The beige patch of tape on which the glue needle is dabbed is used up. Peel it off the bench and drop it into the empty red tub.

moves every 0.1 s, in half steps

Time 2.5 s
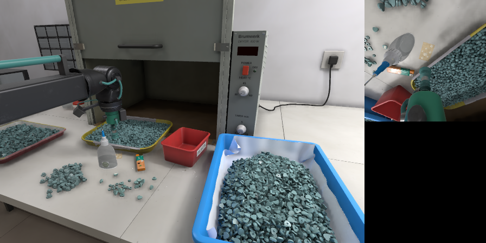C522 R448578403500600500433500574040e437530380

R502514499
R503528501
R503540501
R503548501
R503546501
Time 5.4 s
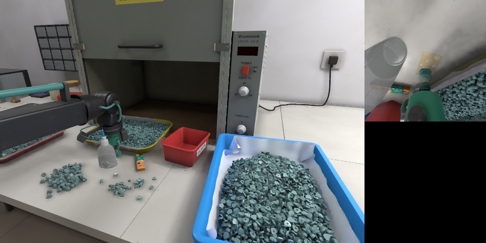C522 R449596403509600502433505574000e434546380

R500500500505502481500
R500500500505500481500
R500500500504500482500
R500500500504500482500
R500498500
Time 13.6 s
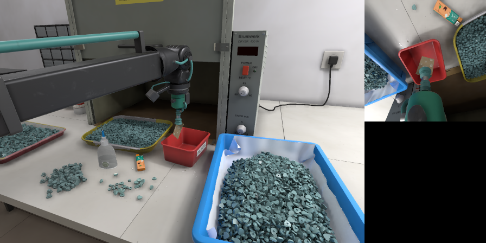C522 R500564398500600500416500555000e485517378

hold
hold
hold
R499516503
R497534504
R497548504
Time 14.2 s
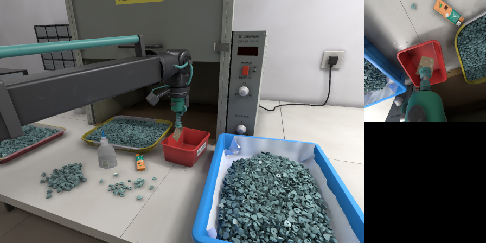C522 R499566398500600500416500555000e484521378

R498556501500500500540
R500560500
R503554501
R506542503
R507532505
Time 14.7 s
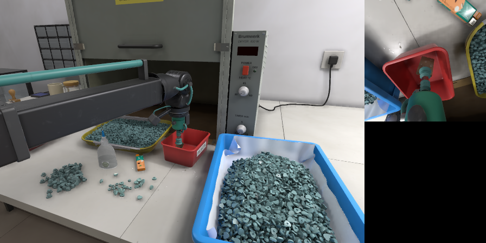C522 R500582399500600500416500555040e485534378

R510526506
R514522508
R517520511
R517522511
R516522512
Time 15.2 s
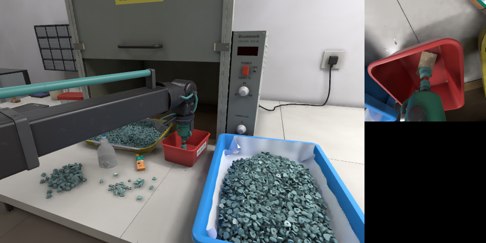C522 R504589401500600500416500555040e489540381

R515520510
R513516507
R510514506
R509512504
R509510504
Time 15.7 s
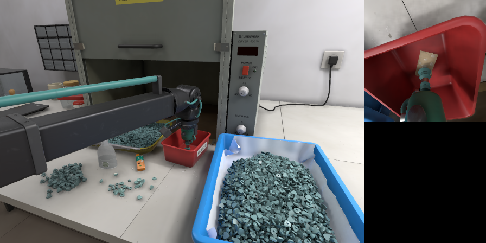C522 R506593403500600500416500555040e492544383

R509508504
R507506505
R507504505
R508502507
R510502506
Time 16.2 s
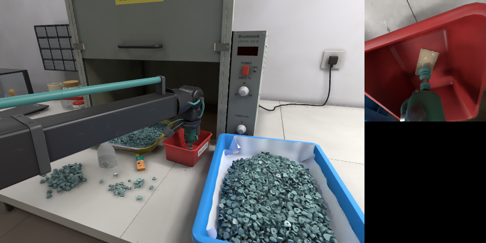C522 R509594404500600500416500555040e494544385

R509502504
R506500503
R506500503
R506498503
R506494503
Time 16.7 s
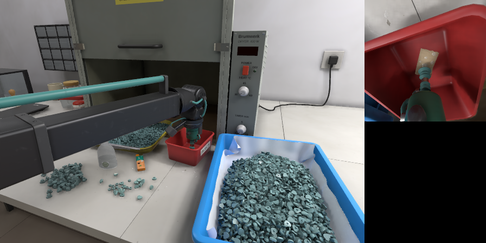C522 R511593405500600500416500555040e495544386

R503492501
R500490500
hold
hold
hold
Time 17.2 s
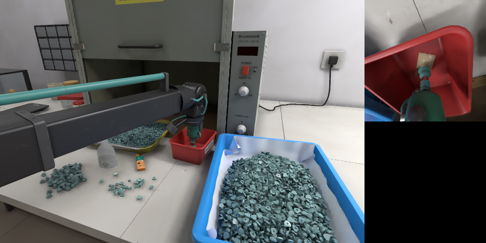C522 R511591406500600500416500555040e496542386

hold
hold
R500498500
R500496500
R500494500
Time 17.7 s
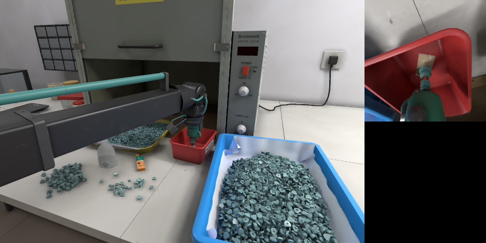C522 R511591406500600500416500555040e496542386

R500492500
R500494500
R500494500
R500494500
R500492500
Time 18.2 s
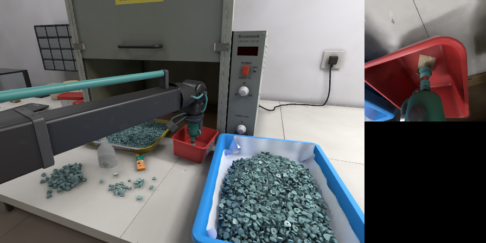C522 R511589406500600500416500555040e496540386

R500492500
R500494500
hold
hold
R500504500
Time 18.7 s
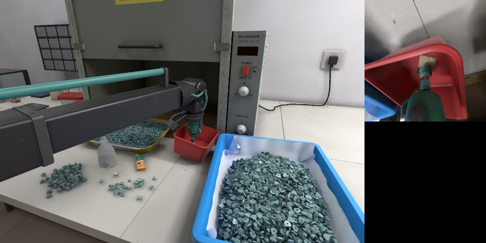C522 R511588406500600500416500555040e496539386

R502510499
R501514497
R503514496
R504512491500496500500
R508508486500492500500
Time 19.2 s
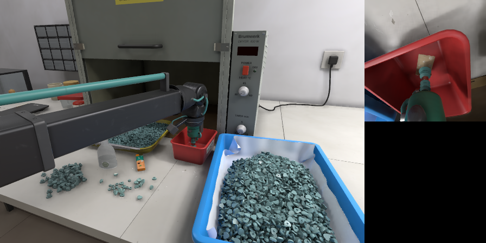C522 R512592405500600500416500554040e496542385

R510504481500490500500
R512504477500486500500
R514502476500484500500
R514500476500486500500
R512500477500488500500
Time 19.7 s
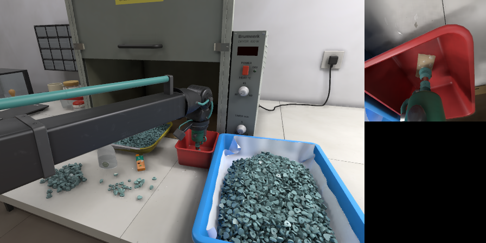C522 R515592399500600500410500543040e499543379

R512502480500492500500
R512502484500496500500
R512502489
R512502493
R510502494
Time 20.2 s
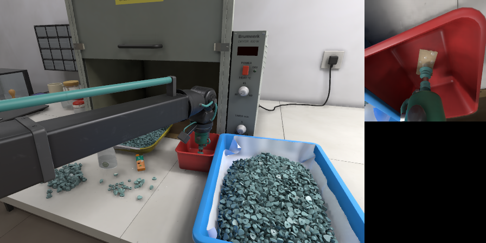C522 R517592395500600500408500539040e501543376

R509500495
R507500496
R507500496
R509500495
hold
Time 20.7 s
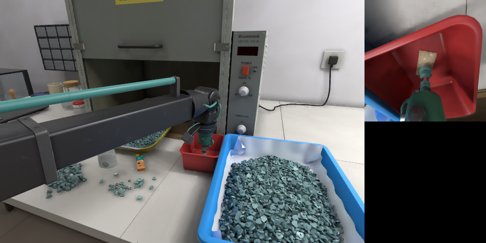C522 R519592394500600500408500539040e503543375

hold
hold
hold
hold
hold
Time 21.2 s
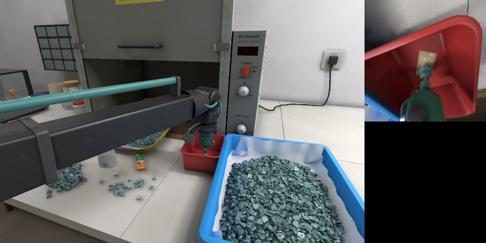C522 R520592393500600500408500539040e503543374

hold
hold
hold
hold
hold
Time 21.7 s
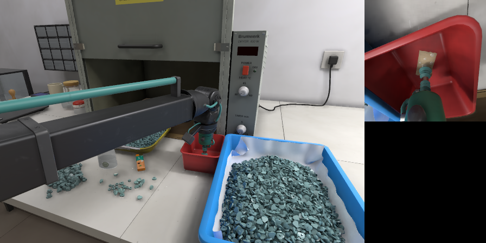C522 R520592393500600500408500539040e503543374

hold
hold
hold
hold
R503502505502500499500
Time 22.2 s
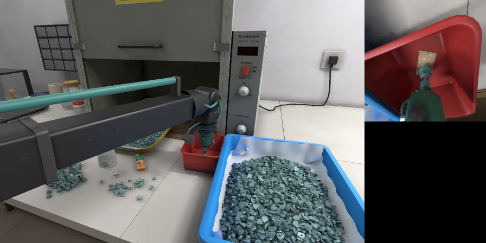C522 R520592393500600500408500539040e503543374

R504502511503502498500
R505504518505504497500
R508504523507504496500
R508504527507506496500
R509506529507506496500
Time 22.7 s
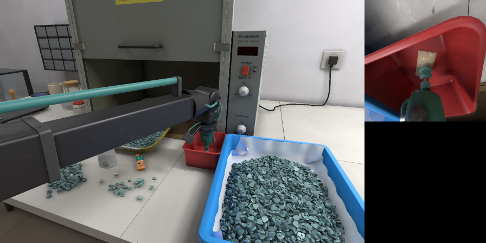C522 R522593399503600506410501543040e504543377

R509506525507504496500
R507504521505504497500
R504504516
R504504511
R504504507502500499500
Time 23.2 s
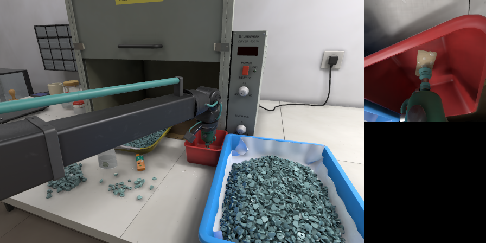C522 R523593404505600508411501545040e505544380

R506504506
R505504504
R505502504
R506502506
R507504508
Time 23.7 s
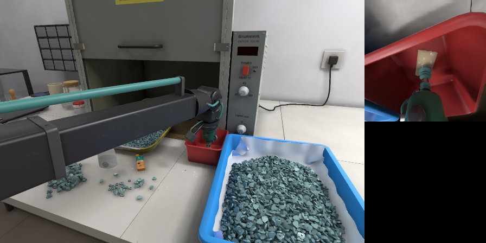C522 R525593405505599509411501545040e506544381

R507504508
R507502508
R508502510
R509504511
R509504511
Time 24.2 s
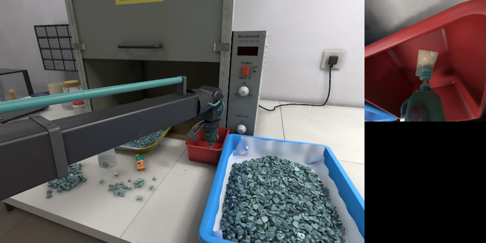C522 R526593406505599509411501546040e507544382

R509504511
R509504511
R510506513
R509506511
R509504511
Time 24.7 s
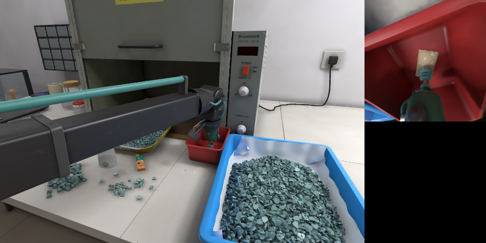C522 R527593407506599509411501546040e508544383

hold
hold
R499502498
hold
hold
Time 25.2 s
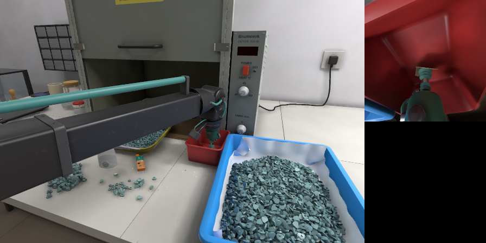C522 R527593408506599509411501545040e509544385

hold
hold
hold
R499500498
R499496498
R499494498
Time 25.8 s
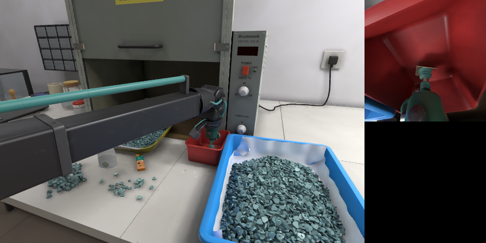C522 R527593408506599509411501545040e509544385

R499494498
R499492498
R499490498
R499488498
R499490498
